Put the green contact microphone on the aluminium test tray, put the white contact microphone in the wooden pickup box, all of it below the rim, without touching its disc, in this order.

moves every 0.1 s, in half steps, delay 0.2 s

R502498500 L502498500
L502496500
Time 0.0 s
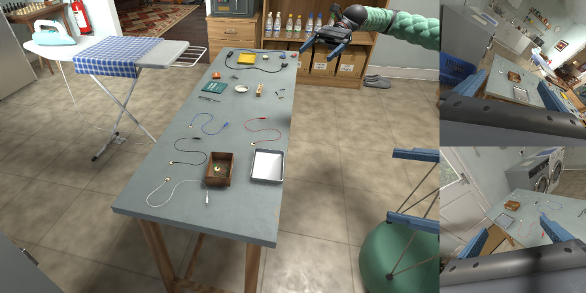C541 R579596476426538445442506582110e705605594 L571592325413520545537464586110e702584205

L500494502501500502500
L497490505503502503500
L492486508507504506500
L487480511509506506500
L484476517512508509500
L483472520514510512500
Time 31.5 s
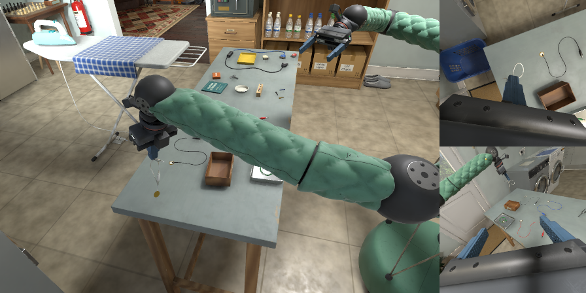C541 R579596477426538445442506582110e706605594 L451624383474595517574508567000e579593322

L592498529495514505500
L598500530495514505500
L597498532493512504500
L591500531493512502500
L583500529493514502500
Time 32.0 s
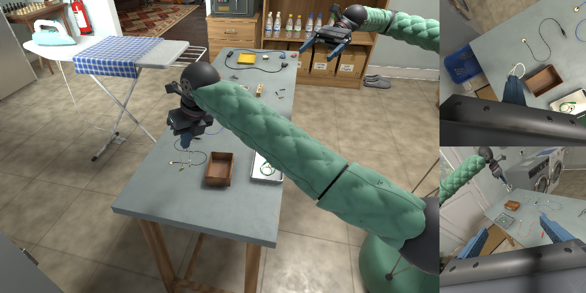C541 R579596477426538445442506582110e706605594 L474623391470594514581517557000e583598303

L567502521495514503500
L554500515495512505500
L537500509495510503500
L523498508498508501500
L512498503
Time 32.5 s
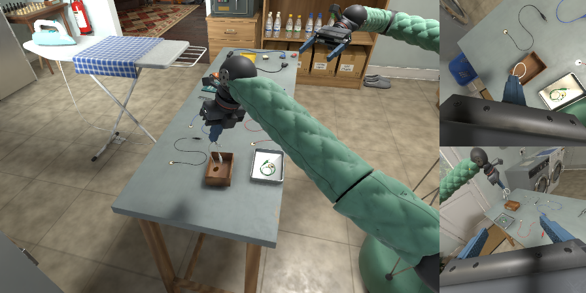C541 R579596477426538445442506582110e705605594 L491623397468594512585523547000e586599294

hold
hold
hold
hold
hold
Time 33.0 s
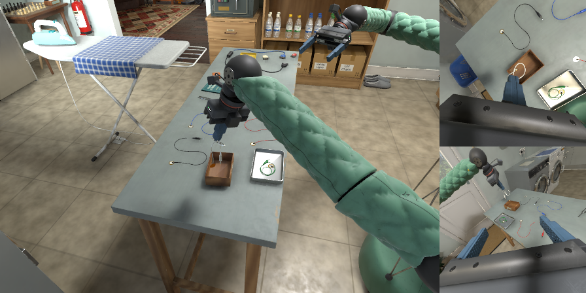C541 R579596477426538445442506582110e705605594 L494623398468594512587524544000e586600293

hold
hold
hold
hold
hold
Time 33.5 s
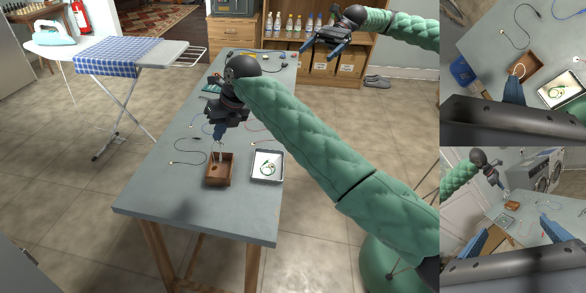C541 R579596477426538445442506582110e705605594 L494623398468594512587524544000e587600293

hold
hold
hold
hold
hold
hold
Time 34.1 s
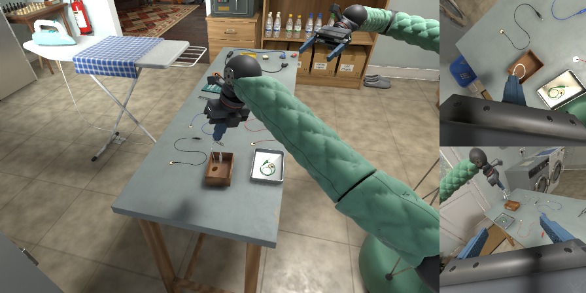C541 R579596477426538445442506582110e705605594 L494623398468594512587524544000e586600293

hold
hold
hold
hold
hold
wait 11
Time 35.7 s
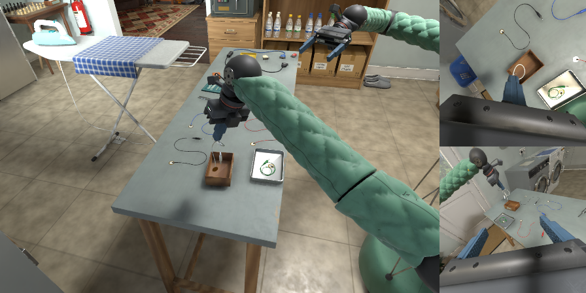C541 R579596477426538445442506582110e705605594 L494623398468594512587524544000e586600293

hold
hold
L505514495
L508532492
L509544490
L508548492
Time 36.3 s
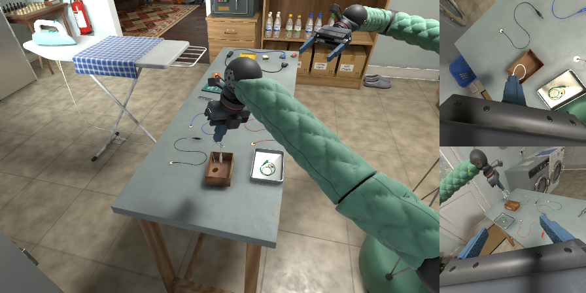C541 R579596477426538445442506582110e705605594 L494626398468594512587524544000e587600293

L504554501
L497552514
L497552522
L498552524
L499542529500500502500
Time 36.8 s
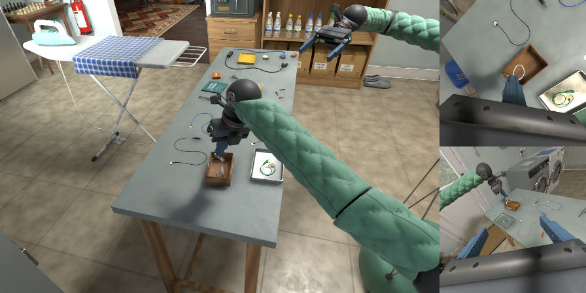C541 R579596477426538445442506582110e706605594 L494640399468594512587524544000e588607292

L502536533
L504536534
L501538527
L500536510
L501536494
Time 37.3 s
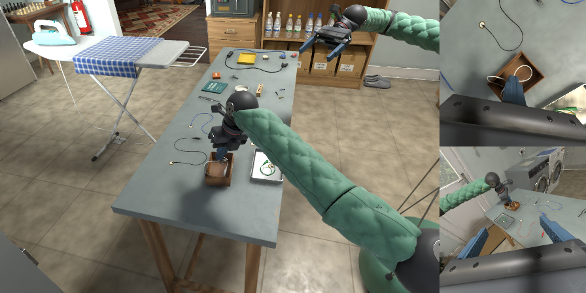C541 R579596477426538445442506582110e705605594 L494651407468594512587525544000e586613298

L501534486
L503528488
L501514494
hold
hold
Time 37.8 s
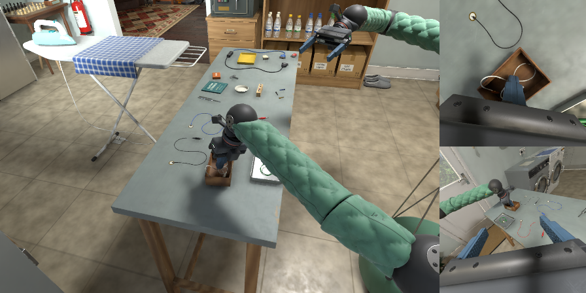C541 R579596477426538445442506582110e705605594 L494661407467594512587525544000e587617298

hold
hold
hold
L501496496
hold
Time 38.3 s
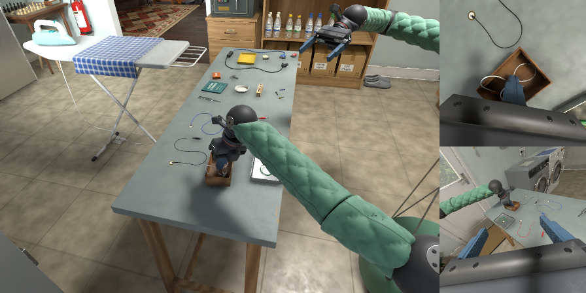C541 R579596477426538445442506582110e705605594 L494661407467594512587525544000e587618298

L501496496
hold
hold
hold
hold
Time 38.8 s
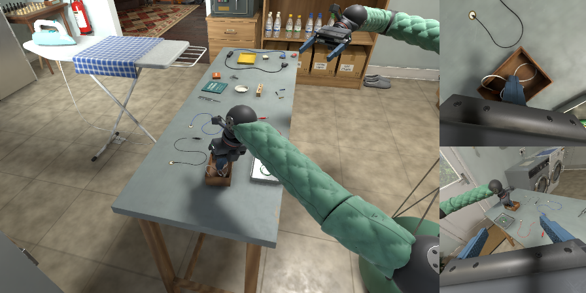C541 R579596477426538445442506582110e705605594 L494661406467594512587525544000e587618298

L504498501503504497500
L505498503504508491500
L507498506507510489500
L508498508507510487500
L510500509510512486500
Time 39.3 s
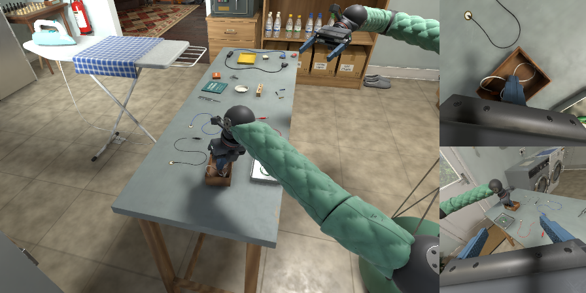C541 R579596477426538445442506582110e705605594 L494661407472595515589520541000e587618298

L510498511510512486500
L508498508510512486500
L508496508507512487500
L507498506507510489500
L505498503506506493500
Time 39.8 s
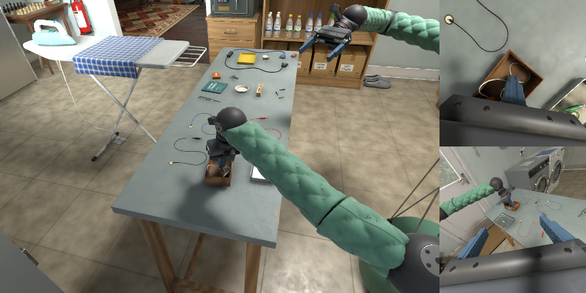C541 R579596477426538445442506582110e705605594 L496662410486596525595505532000e587620300

L506496501503504495500
L504496499
hold
hold
hold
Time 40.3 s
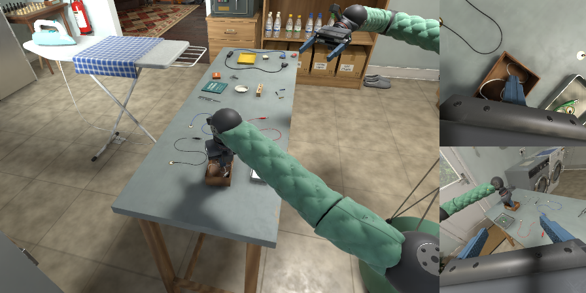C541 R579596477426538445442506582110e705605594 L497662411492596528596500528000e586621302

hold
hold
L502498500
hold
hold
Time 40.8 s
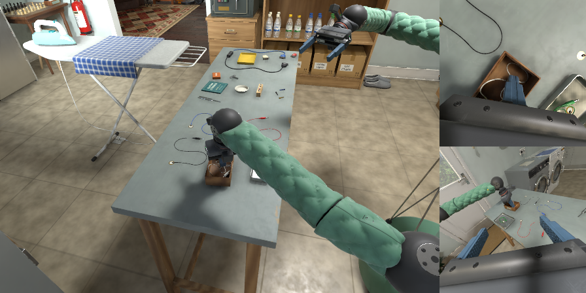C541 R579596477426538445442506582110e705605594 L497662411492596528596500528000e586621302

hold
hold
L501496496500500500513
hold
L502496499
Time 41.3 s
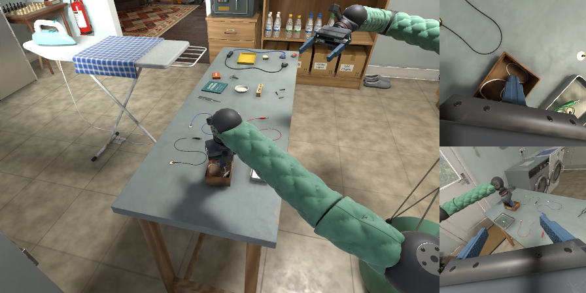C541 R579596477426538445442506582110e705605594 L497662411492596528596500528000e586621302

hold
hold
L500482498
L500462498
L502438499
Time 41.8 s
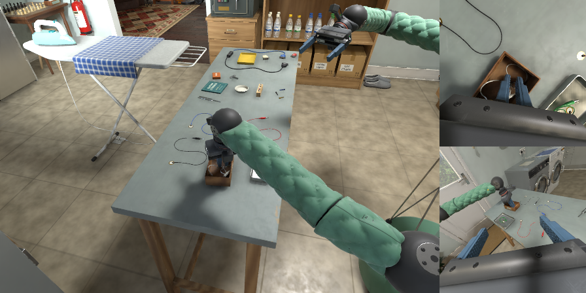C541 R579596477426538445442506582110e705605594 L497662411492596528596500528013e586621302

L507420498500500500516
L516408492
L530402489500500500531
L541404485
L548412483500500500516
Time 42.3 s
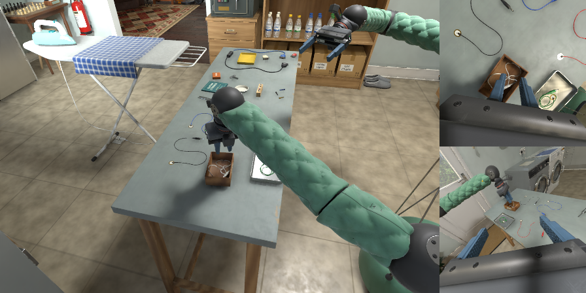C541 R579596477426538445442506582110e705605594 L499643410492596528596500528040e585614301

L543428486
L530450489
L516472494
hold
hold
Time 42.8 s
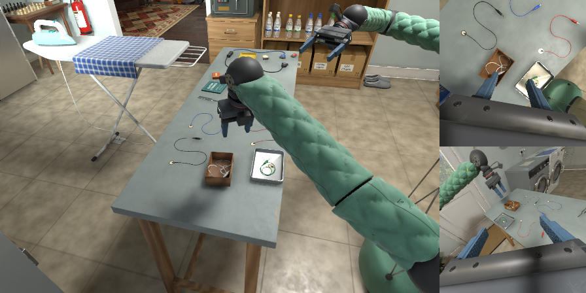C541 R579596477426538445442506582110e705605594 L508625407492596528596500528060e586605294

L502496499
hold
hold
hold
hold
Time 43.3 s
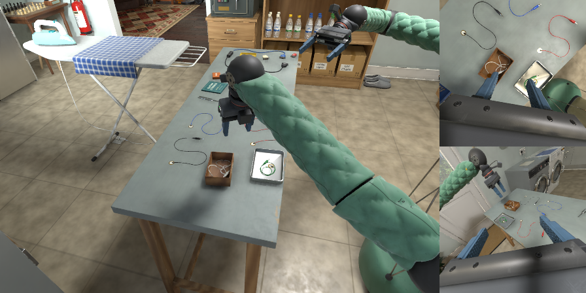C541 R579596477426538445442506582110e705605594 L509624407492596528596500528060e586605294

hold
hold
hold
hold
hold
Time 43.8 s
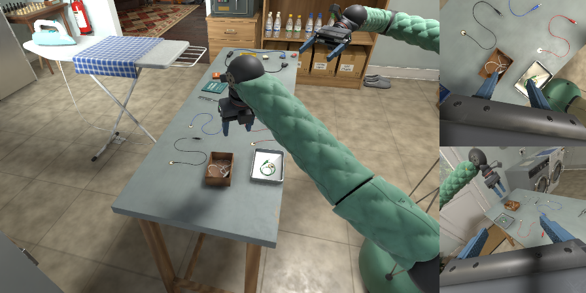C541 R579596477426538445442506582110e705605594 L509624407492596528596500528060e586605294

hold
hold
hold
hold
hold
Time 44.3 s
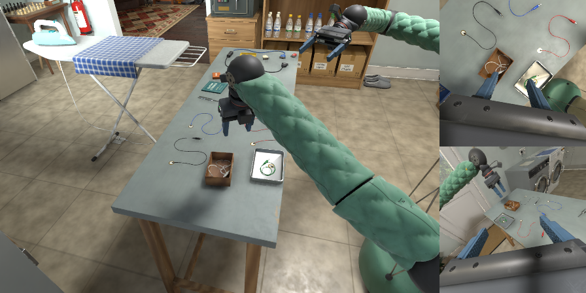C541 R579596477426538445442506582110e705605594 L509624407492596528596500528060e586605294

done
